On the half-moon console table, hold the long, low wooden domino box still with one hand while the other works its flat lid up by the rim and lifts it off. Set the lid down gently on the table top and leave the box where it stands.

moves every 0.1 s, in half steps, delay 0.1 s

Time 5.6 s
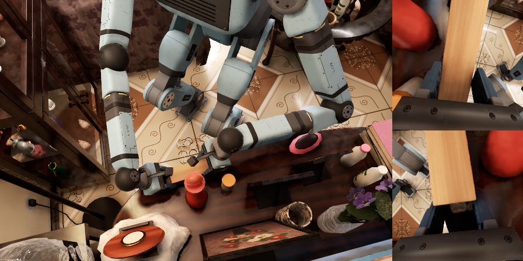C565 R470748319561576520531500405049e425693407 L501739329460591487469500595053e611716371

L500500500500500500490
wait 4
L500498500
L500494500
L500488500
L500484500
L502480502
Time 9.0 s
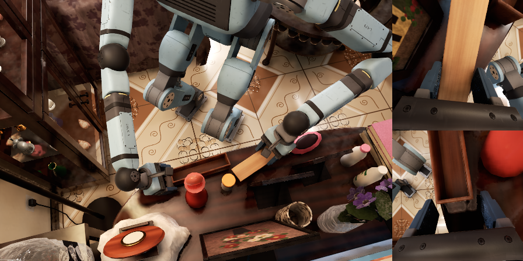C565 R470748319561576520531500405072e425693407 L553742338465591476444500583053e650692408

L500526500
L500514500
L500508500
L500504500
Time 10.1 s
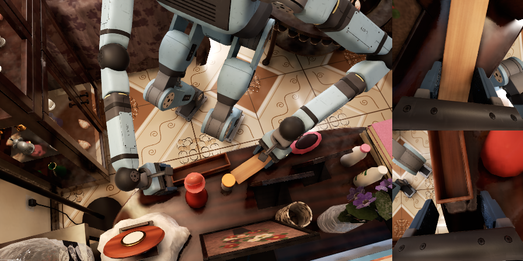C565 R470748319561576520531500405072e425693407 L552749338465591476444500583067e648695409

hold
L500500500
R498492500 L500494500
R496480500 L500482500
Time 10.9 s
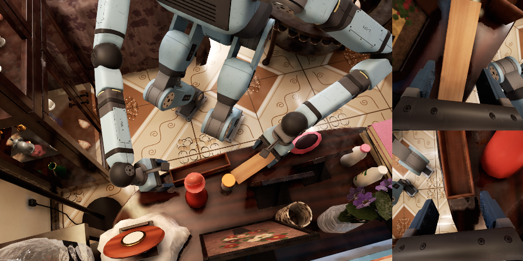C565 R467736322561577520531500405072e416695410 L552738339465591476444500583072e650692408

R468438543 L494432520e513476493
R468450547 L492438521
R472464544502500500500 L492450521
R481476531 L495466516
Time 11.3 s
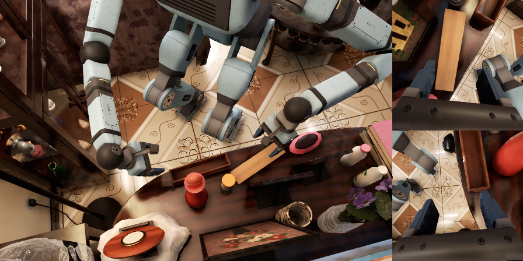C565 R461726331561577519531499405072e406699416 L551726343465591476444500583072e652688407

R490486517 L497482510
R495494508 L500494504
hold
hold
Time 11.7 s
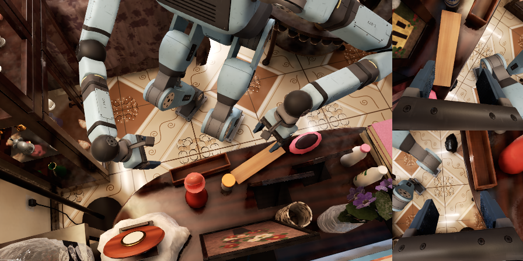C565 R459723334561577520531500405072e401701420 L550722345465591476444500583072e652687407

hold
hold
hold
hold
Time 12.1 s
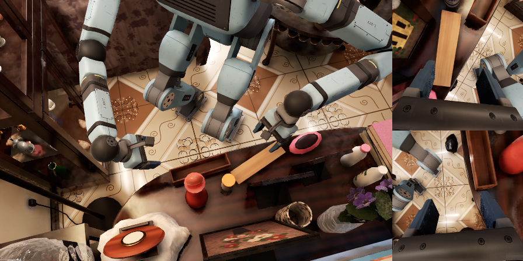C565 R459723334561577520531500405072e401701420 L550722345465591476444500583072e652687407

hold
hold
hold
hold
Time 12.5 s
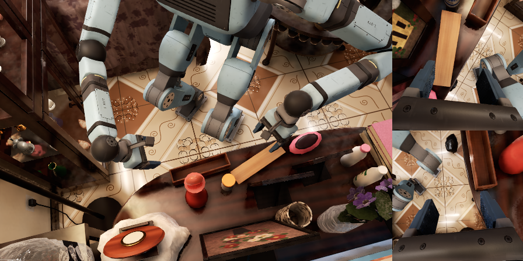C565 R459723334561577520531500405072e401701420 L550722345465591476444500583072e652687407

done
